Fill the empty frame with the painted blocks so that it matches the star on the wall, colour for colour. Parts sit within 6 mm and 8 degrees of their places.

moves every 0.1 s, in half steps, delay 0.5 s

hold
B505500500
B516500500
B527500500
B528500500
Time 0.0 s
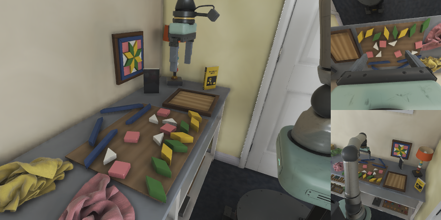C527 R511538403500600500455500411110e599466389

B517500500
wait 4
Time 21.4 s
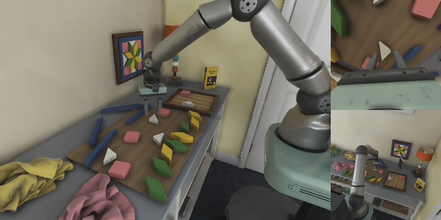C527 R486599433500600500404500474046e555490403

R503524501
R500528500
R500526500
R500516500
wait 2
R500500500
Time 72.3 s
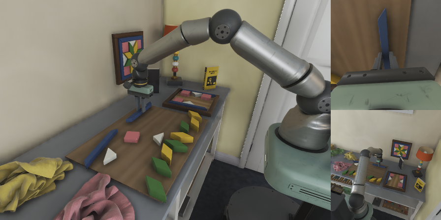C527 R471602448500600500410500543019e543506408

R571500585502498499500
R571500585
R571500585
R571502585
R564508579499498498500
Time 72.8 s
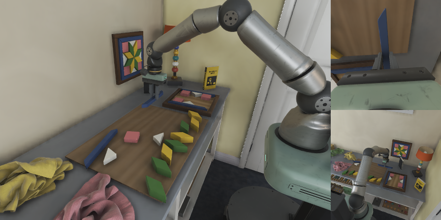C527 R488594468499600500409499542019e552497417

R557512568
R535518544
R515520519
R503518505
R500508500
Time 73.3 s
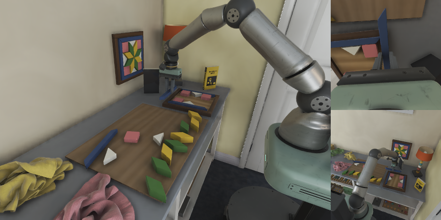C527 R508594492500600500409500541019e560496429

R499502498
hold
hold
hold
R500502500
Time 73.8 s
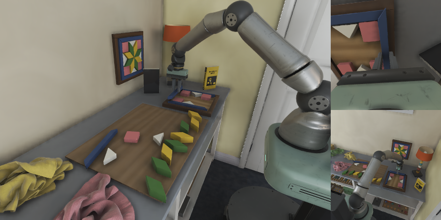C527 R516599502500600500409500540019e562499436

R500506500501500502500
R500510500
R500510500
R502510499
R503508498
R503510498
R502510499
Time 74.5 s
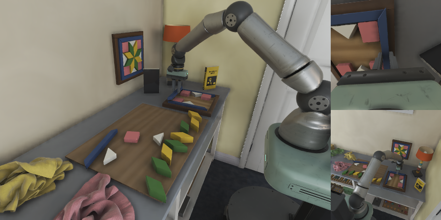C527 R516600502500600500409500540019e562499436

R499510503
R498510504
R498508501
R500504500
R500502500
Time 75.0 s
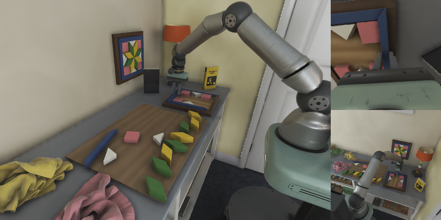C527 R517603502500600500409500540019e562500436

hold
hold
R500502500500500500510
R500502500500500500504
R500496500
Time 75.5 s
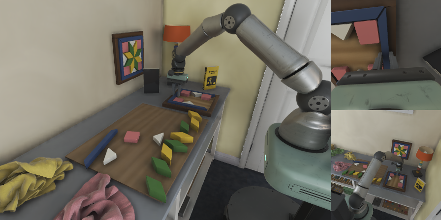C527 R516605502500600500409500540019e561501437

R499478498
R491464484500498500500
R477458453500496500500
R464464427500492500500
R460476414500492500500
R456488409499492498500
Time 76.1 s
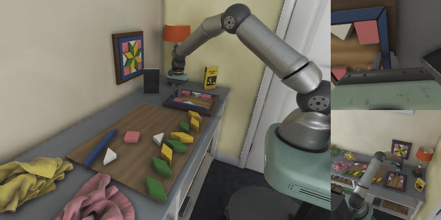C527 R516604502500600500409500540023e561501437

R454494405499490498500
R454498405500490500500
R456500404500490500500
R456500404500490500500
R454500405500490500500
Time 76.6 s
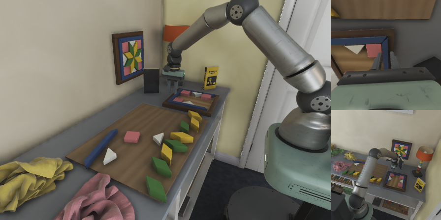C527 R508595485499600500406499535023e561493427

R454500405500492500500
R454502405500492500500
R454500405498490501500
R454500405498490501500
R455500407500490500500
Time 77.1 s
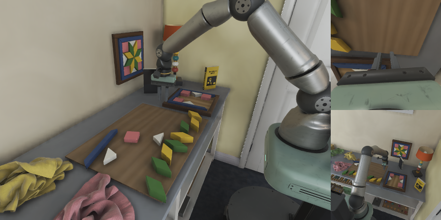C527 R496595459500600500403500526023e558490414

R455500407500490500500
R456500404500490500500
R456500404500490500500
R456504409500492500500
R460506418500492500500
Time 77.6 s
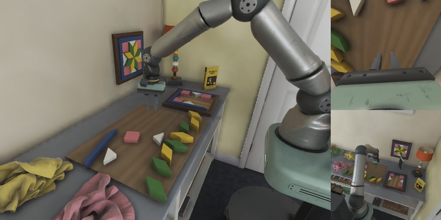C527 R483595432500600500402500517023e555490401

R471510437500494500500
R485516467
R493518490
R498512497
hold
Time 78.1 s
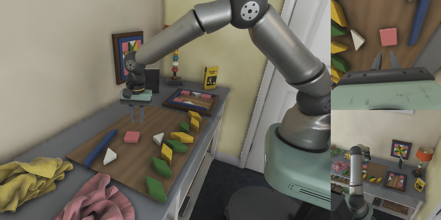C527 R471595407500600500400500509023e550494390

R500502500
hold
hold
hold
R501502502500498500540
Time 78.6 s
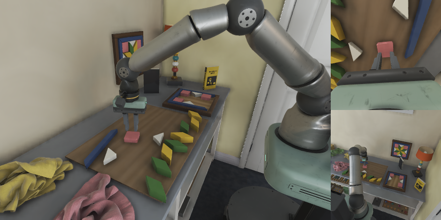C527 R468599400500600500400500507023e547498386

R501506502
R500512500
R500516500
R500520500
R500520500
R500516500
R500512500
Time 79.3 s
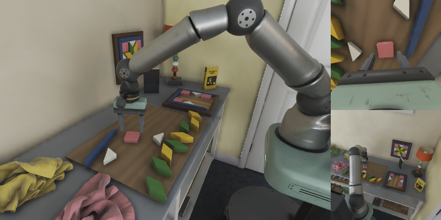C527 R468600400500600500400500506063e546498386

R500510500
R500506500
hold
hold
R500500500498500501482
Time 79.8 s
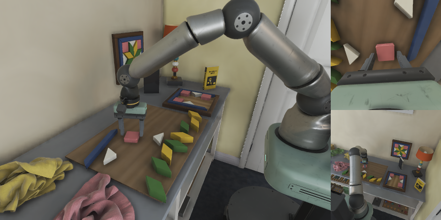C527 R468605400500600500400500506063e545500386

hold
hold
R500500500
R501498502
R502484503500500500493
R508466509500502500504
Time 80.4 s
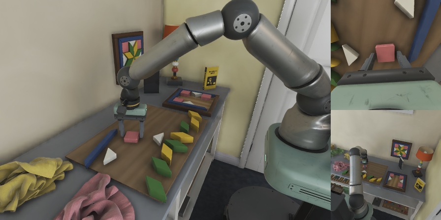C527 R468606400499600500400500506057e545501386

R531454527500504500500
R556450549501506497500
R571462565499510498500
R578480570500510500500
R583490574500510500500
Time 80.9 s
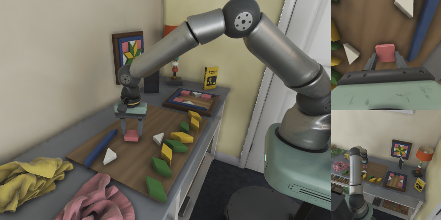C527 R468603401499600499400499506050e545500387

R582496573502510499500
R583500574501512497500
R583500574499512498500
R583500574500510500500
R582500573502510499500
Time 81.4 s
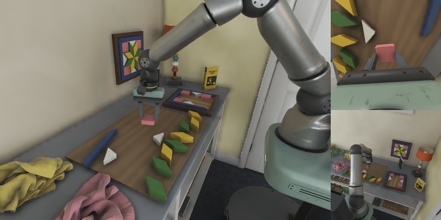C527 R485594416499600499401499514050e556487392

R581500575502510499500
R581500575500510500500
R583498574500510500500
R583500574500512500500
R583500574500512500500
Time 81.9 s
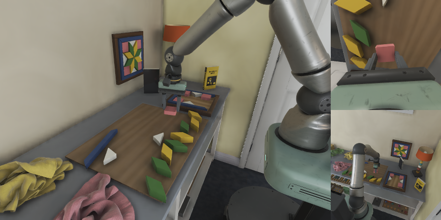C527 R508594437499600500403500524050e568478400

R582504573499510498500
R575508567501508497500
R565512559502508499500
R541518538
R517522517500502500500
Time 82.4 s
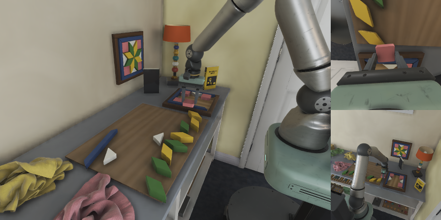C527 R531594457499600500406499534050e577474408

R502516503
R500508500
hold
hold
hold
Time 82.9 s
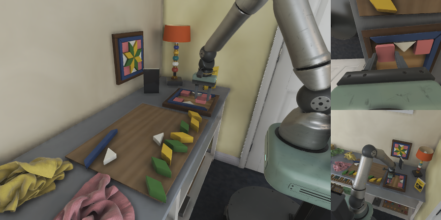C527 R548597472500600500408500540050e581474417

hold
R499504498500502500500
R499508498
R500510500
R500512500
R500512500
R500510500
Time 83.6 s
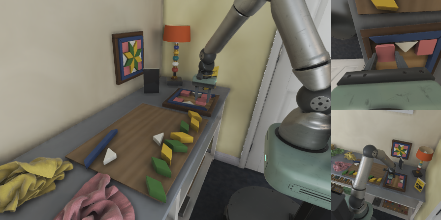C527 R548599472500600500408500540050e580475418

R500510500
R500512500
R502510499
R502508499
hold
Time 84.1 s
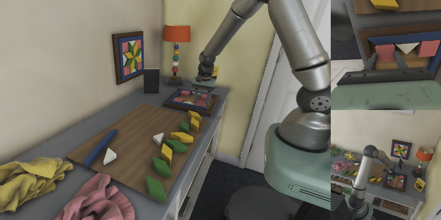C527 R548602472500600500409500541050e578477419

hold
R500502500500500500510
R500500500500500500504
R500500500
hold
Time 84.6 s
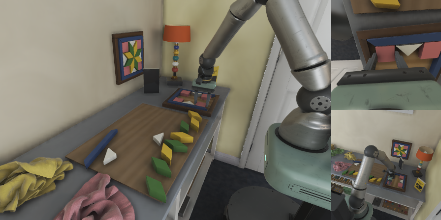C527 R548605472500600500409500541050e577478420

hold
R499488498
R496474498
R481464479500496500500
R457460455500494500500
R439468433500492500500
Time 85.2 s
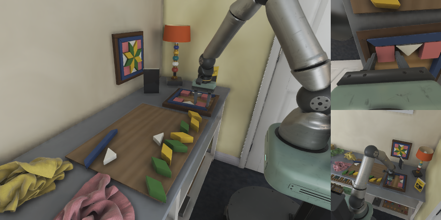C527 R548605472500600500409500541054e577478420

R432480426500490500500
R429492422500490500500
R428498423500490500500
R428500423500490500500
R429500422500490500500
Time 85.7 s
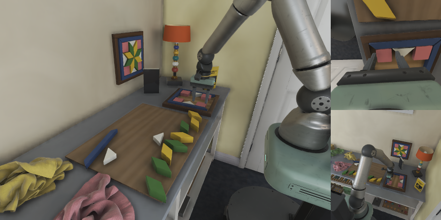C527 R543598467500600500408500539054e579475415

R429500422500490500500
R428500423500490500500
R428500423498488501500
R428500423498488501500
R428500423500490500500
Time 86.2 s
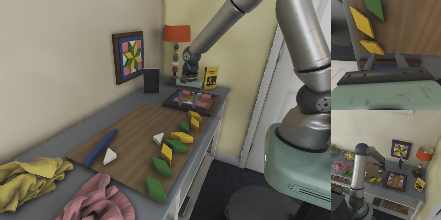C527 R524595446500600500405500530054e575474404

R428500421500490500500
R429500422500490500500
R428500423500490500500
R428500423499490503500
R429500422499490503500
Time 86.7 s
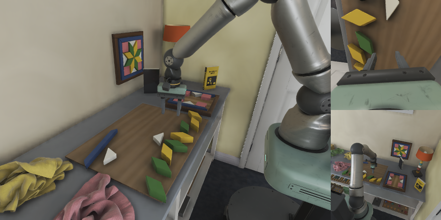C527 R504595424500600500402500520054e567478395

R429500422500490500500
R428502423500490500500
R428502423500490500500
R429502422500490500500
R433504427498490501500
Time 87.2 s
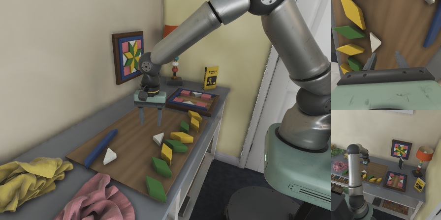C527 R484595403500600500401500510054e557486386

R440506434498490501500
R458512456
R481518479501498502500
R494516495
R497510499
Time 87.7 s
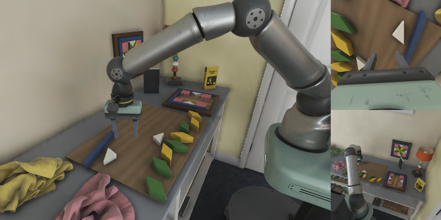C527 R464595381501600500400501501054e546500378

hold
hold
R503508501
R504516502498498501500
R501524502
